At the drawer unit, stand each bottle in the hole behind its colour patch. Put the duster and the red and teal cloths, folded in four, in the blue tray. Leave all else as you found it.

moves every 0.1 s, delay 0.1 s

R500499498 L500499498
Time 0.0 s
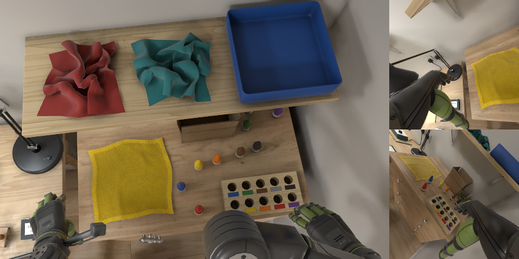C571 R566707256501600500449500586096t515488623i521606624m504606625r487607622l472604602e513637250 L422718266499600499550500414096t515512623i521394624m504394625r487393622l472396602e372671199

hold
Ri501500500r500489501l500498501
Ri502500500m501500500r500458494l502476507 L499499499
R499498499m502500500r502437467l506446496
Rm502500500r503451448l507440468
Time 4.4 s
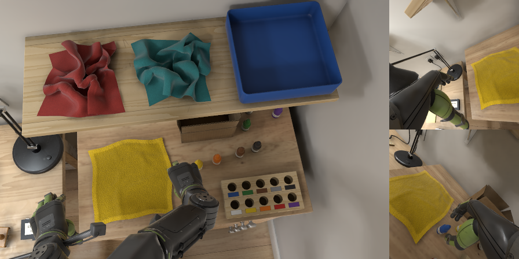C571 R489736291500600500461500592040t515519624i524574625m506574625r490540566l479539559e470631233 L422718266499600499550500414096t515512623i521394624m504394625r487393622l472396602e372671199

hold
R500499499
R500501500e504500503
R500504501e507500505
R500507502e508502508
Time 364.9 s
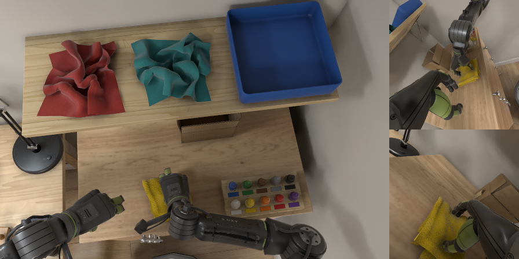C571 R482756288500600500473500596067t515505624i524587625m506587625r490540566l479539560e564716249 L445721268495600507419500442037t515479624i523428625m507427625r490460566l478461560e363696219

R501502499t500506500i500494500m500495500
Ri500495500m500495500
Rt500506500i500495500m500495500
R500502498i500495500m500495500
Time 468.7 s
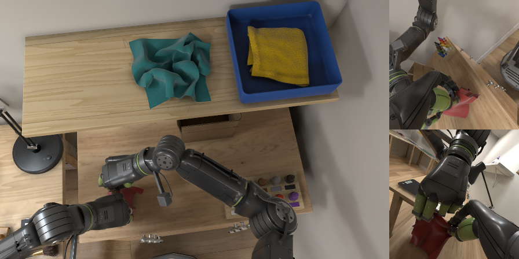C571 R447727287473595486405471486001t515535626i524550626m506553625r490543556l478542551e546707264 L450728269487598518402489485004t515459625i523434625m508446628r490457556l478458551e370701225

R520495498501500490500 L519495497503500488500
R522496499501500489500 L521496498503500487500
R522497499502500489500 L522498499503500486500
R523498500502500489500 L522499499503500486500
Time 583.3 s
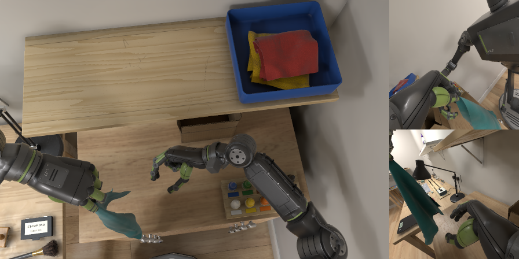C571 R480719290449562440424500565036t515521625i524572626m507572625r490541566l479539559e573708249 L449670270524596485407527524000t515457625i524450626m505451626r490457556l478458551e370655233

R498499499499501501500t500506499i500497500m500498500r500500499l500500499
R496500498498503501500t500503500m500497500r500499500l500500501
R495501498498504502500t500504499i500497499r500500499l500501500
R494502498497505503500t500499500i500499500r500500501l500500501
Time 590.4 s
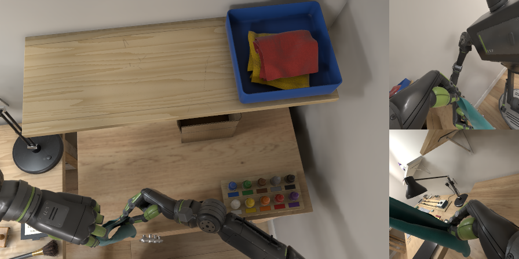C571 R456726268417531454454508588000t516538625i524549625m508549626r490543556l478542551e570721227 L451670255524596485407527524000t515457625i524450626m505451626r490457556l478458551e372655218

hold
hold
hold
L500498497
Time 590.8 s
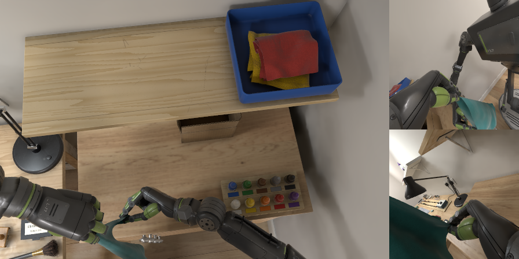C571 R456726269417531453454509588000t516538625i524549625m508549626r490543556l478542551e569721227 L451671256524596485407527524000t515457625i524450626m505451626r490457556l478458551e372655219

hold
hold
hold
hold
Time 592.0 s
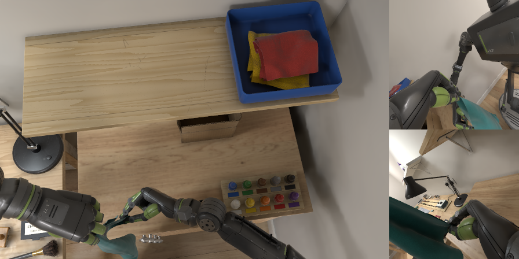C571 R456726269417531453454509588000t516538625i524549625m508549626r490543556l478542551e570721227 L451670256524596485407527524000t515457625i524450626m505451626r490457556l478458551e372655219

R506497503502501498500 L499499503502499500500
R509496505503501497500 L498499504502499500500
R512494507504501496500 L497499505502498500500
R513492508504501495500 L497499506503498500500
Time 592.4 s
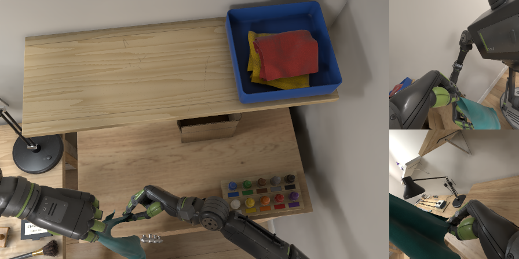C571 R459725271417534455455508589000t516538625i524549625m508549626r490543556l478542551e571719227 L450671257524596487407527524000t515457625i524450626m505451626r490457556l478458551e372655219

R513492509504501495500 L497499507503498500500
R514492509505502495500 L496499508503498499500
R514491509505502495500 L497500508504498499500
R513490509505501495500 L497500508504498500500
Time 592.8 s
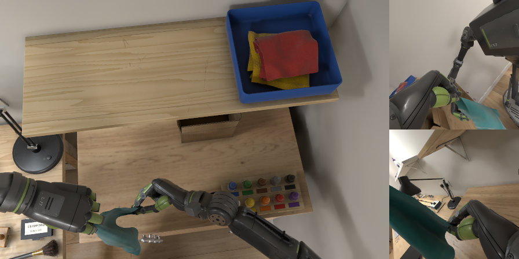C571 R465723275419543459457505590000t516538625i524549625m508549626r490543556l478542551e575714228 L449671261525596492406526522000t515457625i524450626m505451626r490457556l478458551e372655218

R513490508505501495500 L496500508503498500500
R513490508505501495500 L496501508503498500500
R512490508504502495500 L496501507503498500500
R512491508504502495500 L496501507503498500500
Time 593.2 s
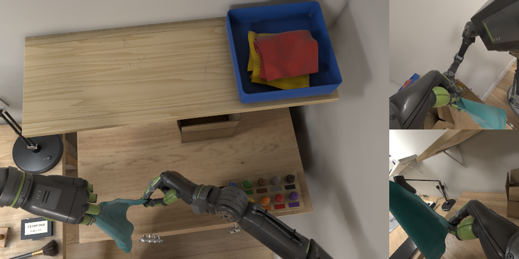C571 R471719279422552464459502591000t516538625i524549625m508549626r490543556l478542551e578710230 L448671266526597497405526520000t515456625i524450626m505451626r490457556l478458551e372656219

R512491508505501495500 L496501508504498500500
R512490508505501495500 L496501508504498500500e501498501
R511490508505502495500 L497502508503498500500e500497499
R511490508505502495500 L496502508503498499500
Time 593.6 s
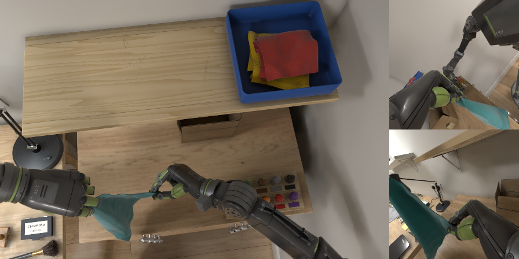C571 R476716284426560470461499592000t516538625i524549625m508549626r490543556l478542551e581706231 L446672270525597503405525519000t515456625i524450626m505451626r490457556l478458551e372656218

R510490507505501495500 L496502507503498499500
R510489507504501495500 L496502508504498500500
R510489507504501495500 L496503508504498500500
R509489507505502495500 L497503508503498500500
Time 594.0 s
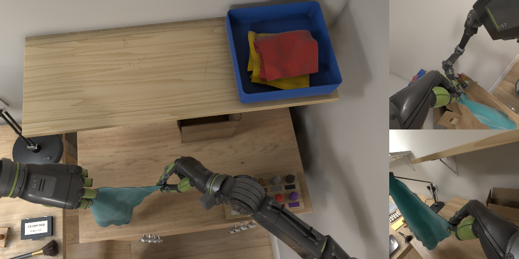C571 R481712288430567476463495593000t516538625i524549625m508549626r490543556l478542551e583702232 L445674274526596508405524517000t515456625i524450626m505452626r490457556l478458551e371656218

R508489507505502495500 L497503507503498500500
R508488507505501495500 L496504507503498500500
R508489506505501494500 L495504508503498500500
R507489506505502495500 L496504508504498500500
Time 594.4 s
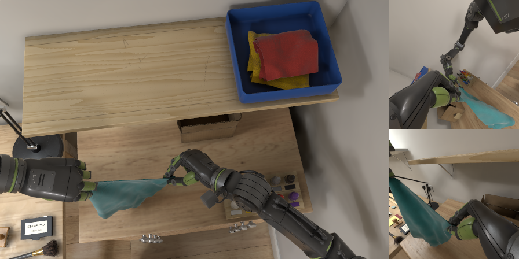C571 R485708292435573482464491593000t516538625i524549625m508549626r490543556l478542551e584698233 L443676278526596513404524515000t515456625i524450626m505452626r490457556l478458551e371657218

R506488506504502495500 L497504508504498500500
R506488506504501495500 L496504507503498499500
R505488505505501495500 L496505507503498499500
R504488505505502495500 L496506508503498500500
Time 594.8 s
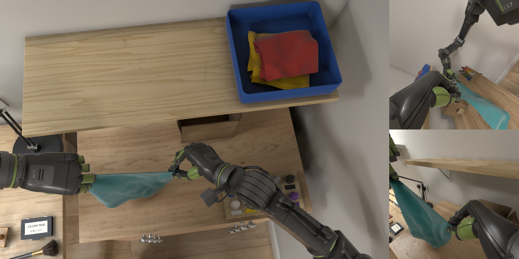C571 R488704295440579488466488593000t516538625i524549625m508549626r490543556l478542551e584695235 L442678282526595518404523514000t515456625i524450626m505452626r490457556l478458551e371659219

R503488505505502495500 L496505508504498500500
R503489505505501495500 L496505507504497500500
R503488505505501495500 L496506507503497500500
R502488505505502494500 L496507508503498500500
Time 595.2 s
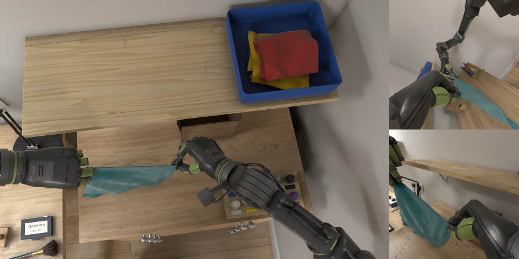C571 R490699298446584496467483593000t516538625i524549625m508549626r490543556l478542551e583693237 L441681287525594524403523512000t515456625i524450626m505452626r490457556l478458551e371661218

R501489504504502495500 L496507508503498500500
R501488504505501495500 L496506508504498500500
R500489504505501495500 L496506508504498500500e500502500
R499489504505502495500 L496507507503498500500e500501500
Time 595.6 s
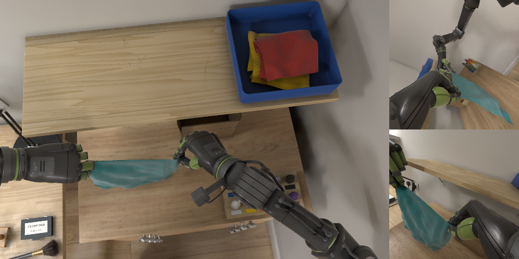C571 R492695301453588503467480592000t516538625i524549625m508549626r490543556l478542551e581690240 L439684291524593529403522510000t515456625i524450626m505451626r490457556l478458551e371663219

R499489504504502495500 L496507507503498499500
R499490503504501496500 L496507507503498499500
R498492503504501497500 L497506505502498500500
R498494501503501497500i497492497 L498504503502499500500
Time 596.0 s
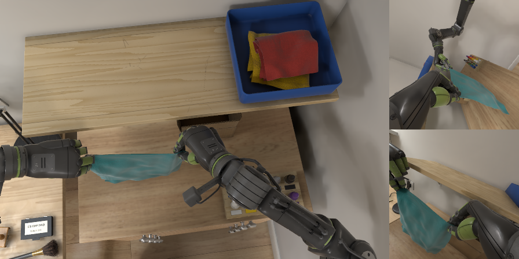C571 R491691304459591510468476592000t516538625i525549625m508549626r490543556l478542551e579688242 L438688295524591533403523508000t515456625i524450626m505451626r490457556l478458551e371664218

R499495500 L498503502502499500500
R500496500501500499500 L498501501
R500498500501500499500
hold
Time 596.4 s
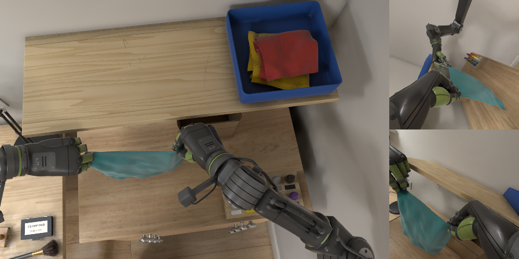C571 R491689305462592512468474591000t516538625i524549625m508549626r490543556l478542551e577687244 L437689297524590536403523508000t515456625i524449626m505451626r490457556l478458551e371665218

hold
hold
hold
hold
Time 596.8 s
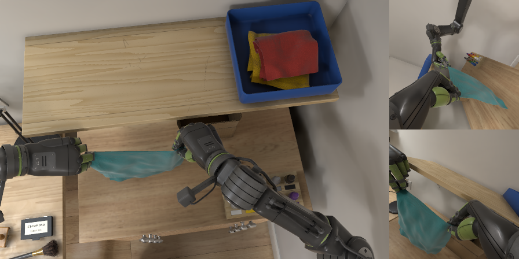C571 R491689305463592513468474591000t516538625i524549625m508549626r490543556l478542551e577687244 L437689297524590536403523508000t515456625i524449626m505451626r490457556l478458551e371665219

hold
hold
hold
hold
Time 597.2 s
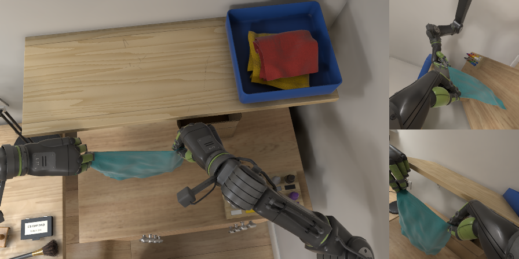C571 R491689305463592513468474591000t516538625i524549625m508549626r490543556l478542551e577687244 L437689297524590535403523508000t515456625i524449626m505451626r490457556l478458551e371665219

hold
hold
hold
hold
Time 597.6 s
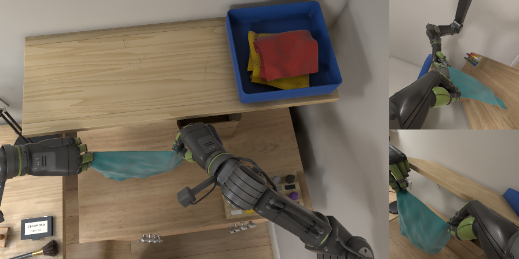C571 R491689305463592513468474591000t516538625i524549625m508549626r490543556l478542551e577687244 L437689297524590535403523508000t515456625i524449626m505451626r490457556l478458551e371665219

hold
R500499498 L499500499
R500501498 L499502498
R501504497499500500500 L500504497
R501507496499500499500 L500507496500500501500
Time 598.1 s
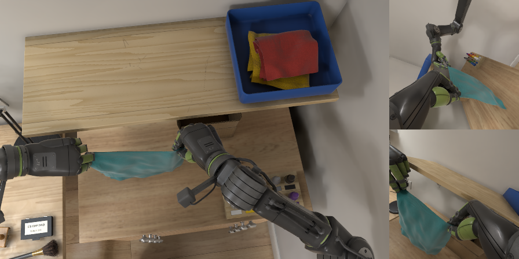C571 R491690305463592513468474591000t516538625i524549625m508549626r490543556l478542551e577687244 L437690296524590535403523508000t515456625i524449626m505451626r490457556l478458551e371666218

R501511496498500499500 L500511496
R501514495498500499500 L499515495500500502500
R501516493498500499500 L499517493
R501518490498500498500 L500518490500501502500
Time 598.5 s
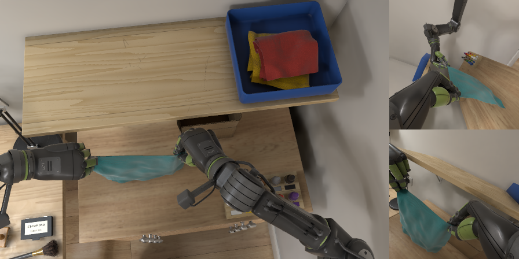C571 R491696303464593510467477592000t517538625i524549625m508549626r490543556l478542551e578689243 L437696295522591535403521508000t515456625i524449626m505451626r490457556l478458551e370668218

R501518489497500498500 L500518488
R502517487497500499500 L501517486500500502500e493503493
R502515485497500499500 L501516485500500502500
R502514484497500498500 L501514484
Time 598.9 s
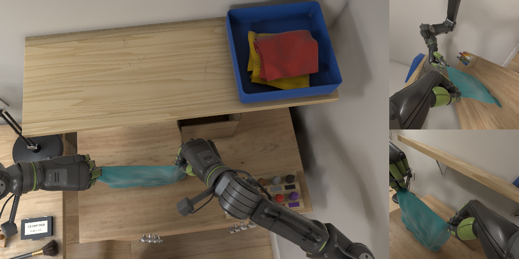C571 R492704298466594507467482593000t517538625i524549625m508549626r490543556l478542551e580691240 L438704290520592535402518509000t515456625i524449626m505451626r490457556l478458551e367671215

R502513483498500498500e507499494 L501514482500501502500
R502513482498500498500 L501513481
R502511481497500498500 L502512481500500502500
R502511480497500499500 L502512481500500502500
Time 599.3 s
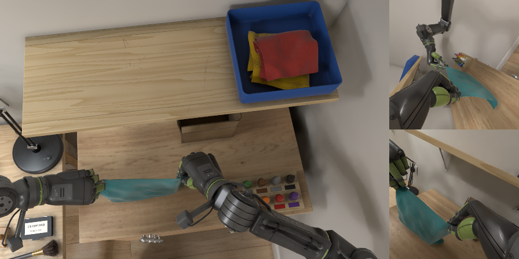C571 R493710291469595503467486593000t517538625i524549625m508549626r490543556l478542551e583692237 L439710283519592535402516510000t515456625i524449626m505451626r490457556l478458551e364672211

R503511481497500499500 L501512481500501502500
R503513482497500498500 L501513481
R502514483497500498500 L502514483499500502500
R502515484497499498500 L502516484499500502500
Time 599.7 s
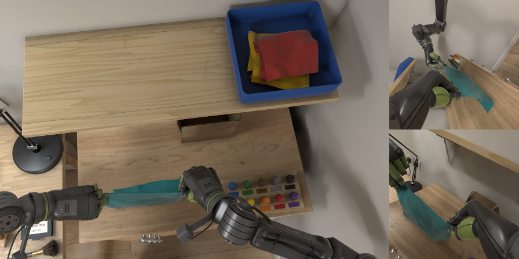C571 R494716284471596499467491594000t517538625i524549625m508549626r490543556l478542551e585693235 L440716275517592534402514511000t515456625i524449626m505451626r490457556l478458551e361674207

R502516485497500499500 L501516485500501502500e496503494
R502516485497500499500 L501516485e496502494
R502516486498500498500 L501517485500500502500
R502515486498500498500 L501516485500500502500
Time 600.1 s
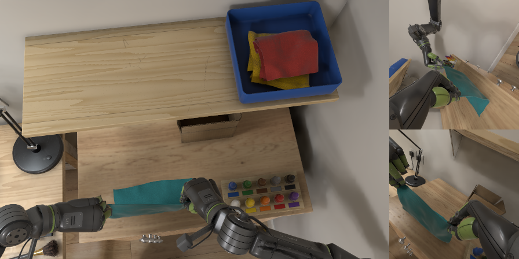C571 R495723277473596495467495594000t517538625i524549625m508549626r490543556l478542551e587694232 L441723269515593534401511512000t515456625i524449626m505451626r490457556l478458551e359676205

R501514487497500499500 L501514487500501502500
R501512489497500499500 L501512489
R501509491 L500510491499500501500
R501506493499500499500 L500507493
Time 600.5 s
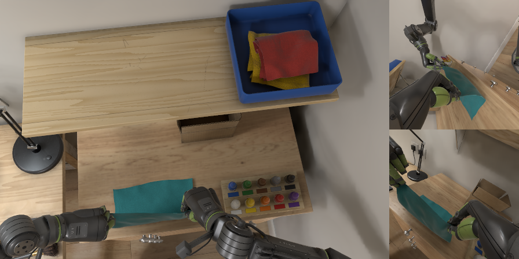C571 R495729273475596492467499594000t517538625i524549625m508549626r490543556l478542551e588696230 L441729264513593533401509513000t515456625i524449626m505451626r490457556l478458551e358677203

R501503495 L500504495
hold
R500500499
hold
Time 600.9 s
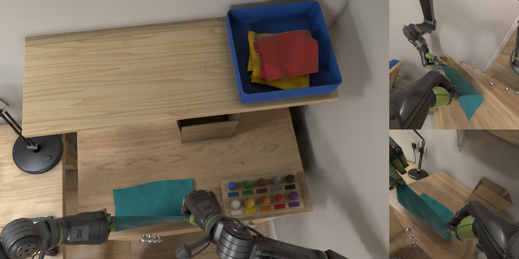C571 R495730271476597491467500594000t517538625i524549625m508549626r490543556l478542551e588696229 L441731263513594533401509513000t515456625i524449626m505451626r490457556l478458551e358678202

hold
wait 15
R501499501 L499499501
R501499503 L499499503
R501500506499501500500 L500500505
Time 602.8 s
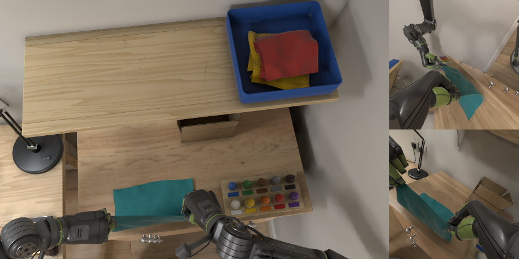C571 R496731272476597491467500594000t517538625i524549625m508549626r490543556l478542551e588696229 L441731264513594533401509512000t515456625i524449626m505451626r490457556l478458551e358678202

R500500508 L500500508499500501500
R500501511498502501500 L499501511
R500501513498502501500 L499501513498500500500
R501502515498502501500 L499503514
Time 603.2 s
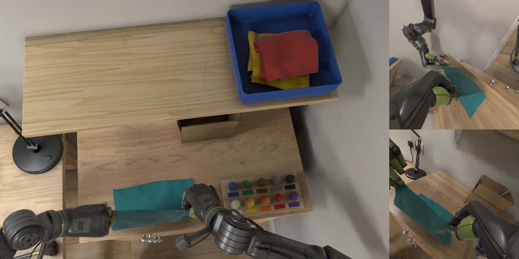C571 R496732276475596489469502595000t517538625i524549625m508549626r490543556l478542551e587697230 L441731268512594531401509513000t515456625i524449626m505451626r490457556l478458551e360679205

R501502515498502501500 L499503514498499500500
R501503514498502501500 L499505513
R501505513498502500500 L500505513499499500500
R501507513498503500500 L499507513498499500500e510502511
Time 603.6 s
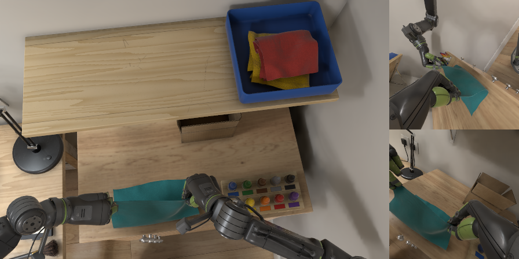C571 R496734282474596487472505596000t517538625i524549625m508549626r490543556l478542551e585698232 L441734274512595529401509512000t515456625i524449626m505451626r490457556l478458551e363681209

R500507513498503501500 L499508513
R500508513498502501500 L499508512499500500500
R501509512498502500500 L499509511498500500500
R501509511498502500500 L499510510
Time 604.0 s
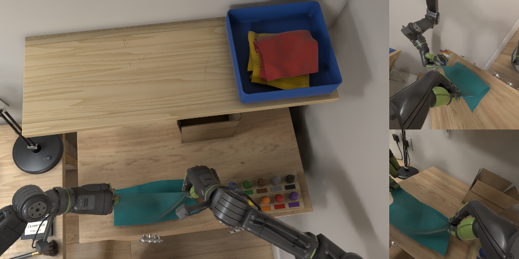C571 R496738288473595484475509596000t517538625i524549625m508549626r490543556l478542551e582700234 L441737280513596526401510511000t515456625i524449626m505451626r490457556l478458551e367682213

R500510510498503501500 L499511509499499501500
R500511509498503501500 L499511509498499501500
R500512508497502501500 L499512509
R500512508497502501500 L499513507499500500500
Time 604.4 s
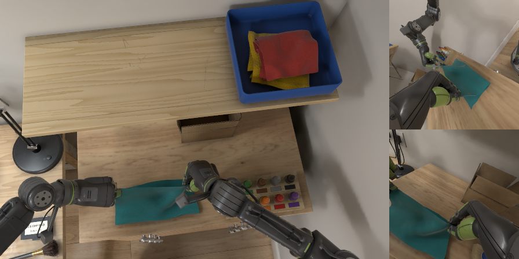C571 R496743292471594482479512597000t517538625i524549625m508549626r490543556l478542551e580702235 L441743284512596524401510510000t515456625i524449626m505451626r490457556l478458551e371685216

R500513507498502501500 L498514506498500500500
R500513505498502500500 L498513505
R500512503498502500500 L499512503499499500500
R500509502499502500500 L499510501
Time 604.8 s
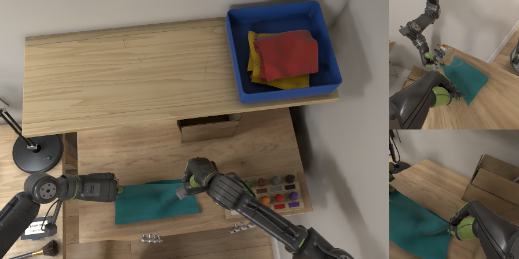C571 R496749295470593479481516597000t517538625i524549625m508549626r490543556l478542551e577704235 L441749287512597521401510510000t515456625i524449626m505451626r490457556l478458551e375689218

R500507501499502501500 L499507501499500501500
R500505501 L498505501
R500503501 L499503500
L499501499500499500500
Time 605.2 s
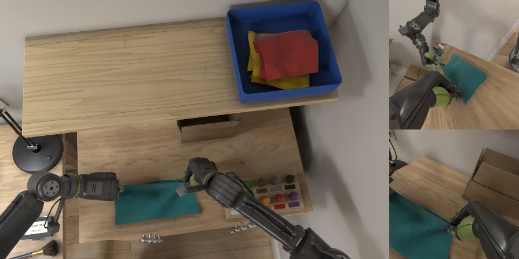C571 R495752296469592478483517597000t517538625i524549625m508549626r490543556l478542551e576706235 L441752288512597520401510510000t515456625i524449626m505451626r490457556l478458551e377691219

hold
hold
L499499499
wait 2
R501498501 L497499498t501482494
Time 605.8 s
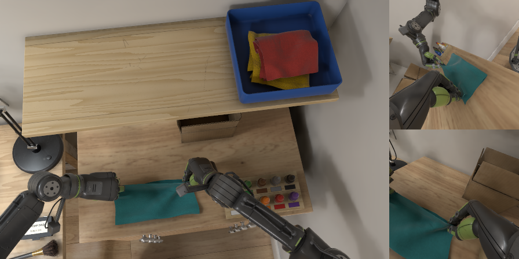C571 R495752296469592478483517597000t517538625i524549625m508549626r490543556l478542551e576706235 L441752288512597520401510510000t515456625i524449626m505451626r490457556l478458551e378691219

R501498503t499509497i499500500m499500498r500499502l500499501 L495499496t501493497i499501499m501500497r500501502l500501501e497497499
R501498504t499491499i501514502m499515500r500499503l501499503 L494498496t500511500i500487502m502484500r500501504l500501503
R501497504t498478500i500523501m501527500r500498508l501498507 L493497496t500522500i500479500m501471501r500503507l501503506
R501497504500500500500t498476500i501525499m499523500r500499505l500499504 L494497496t500528499i500479499m500478499r500502507l501502507
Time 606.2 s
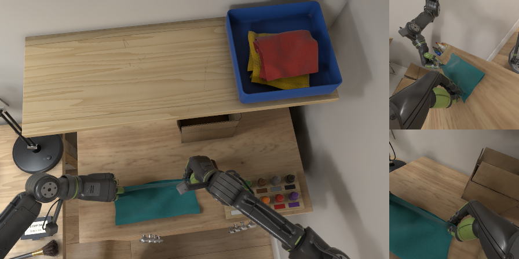C571 R496752298469593478483517597006t516535624i525556627m507557626r490542558l478541553e575706236 L439752287511597520401510509004t515460625i524442627m507440626r490458559l478460553e376690219

R500497504t499485499i499516498m499515499 L495497496i499487499m500487499r500501505
R500496504t500495499i499508498r500500502l500500502 L495496497t500509499i500492499
R500492503 L495494498m500499500r500500502
R500480501500499500500r500500502e501490506 L497489498r500500501
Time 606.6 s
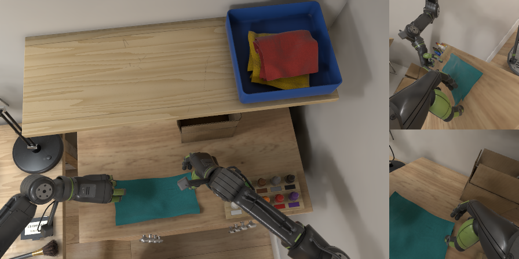C571 R496751300469592478483517597047t515516624i524577626m506578625r490541564l478540558e575705237 L437751286511597520401510509046t515484624i524424625m507422626r490460565l479461559e374690217

R500469499501497500500r500500502l501500501 L499485498
R500474499503493499500 L499483498
R499484498504488499500 L499483497
R497491497504485499500 L500485496500499500500
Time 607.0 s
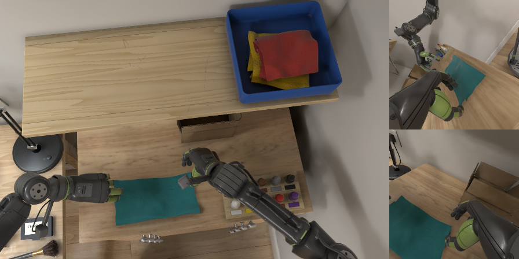C571 R496742300471593478476515596047t515515624i524578625m506578625r490541566l479540559e576701239 L436745286511597520401510509047t515484624i524422625m506422626r490460566l479461559e373687217

R497492498504485500500 L501487495500498501500
R498493497504485500500 L502489494500497502500
R498493497505485499500 L503490493499496502500e496488500
R498493497505485499500 L504490492499495502500
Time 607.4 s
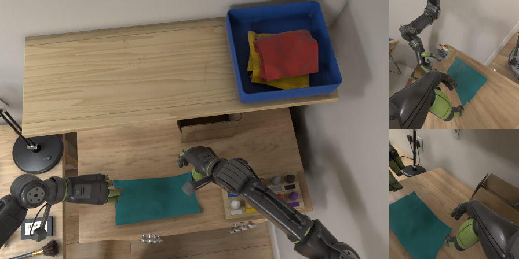C571 R496739299477595478455509589047t515515624i524578625m506578625r490541566l479540559e576699239 L437741284509598520400508506047t515484624i524422625m506422626r490460566l479461559e370684216

R497493497504486499500 L503490492500495502500
R497492497504486499500 L503491492500495502500
R497492497504485500500 L503491492500495502500
R498493497504486500500 L503492492499495502500
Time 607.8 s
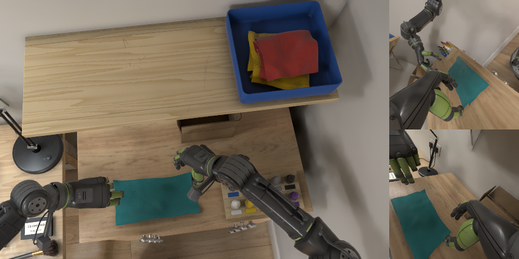C571 R495736299483596480437505577047t515515624i524578625m506578625r490541566l479540559e576698240 L438737281504598520400504498047t515484624i524422625m506422626r490460566l479461559e368679215

R498494497504487499500 L503492493500496502500
R498494497503489499500 L503493493500497502500
R498495497503492500500 L502494495500497502500
R499497498502495500500 L501496497
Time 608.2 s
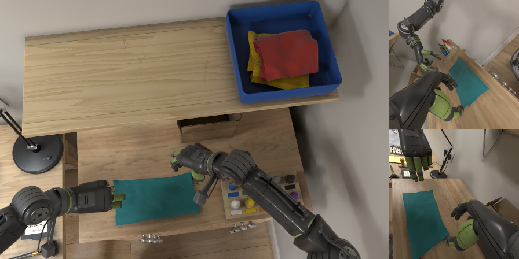C571 R494734298487598482424501564047t515515624i524578625m506578625r490541566l479540559e575697241 L439734278500598520400501492047t515484624i524422625m506422626r490460566l479461559e366676214

R500498498501496500500 L500497497
hold
L500498498500499500500
hold
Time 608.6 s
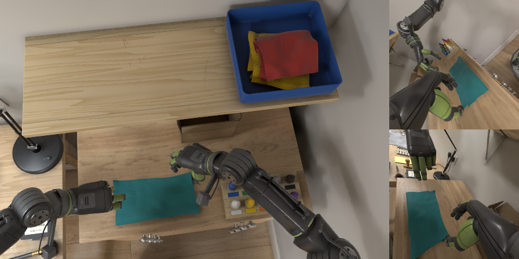C571 R494733298487598483421500561047t515515624i524578625m506578625r490541566l479540559e575697241 L439733278499598519400500491047t515484624i524422625m506422626r490460566l479461559e366674214

hold
R499499499500499500500 L501500498
R498500499501497499500 L504501497
R497500499501496499500 L507502495
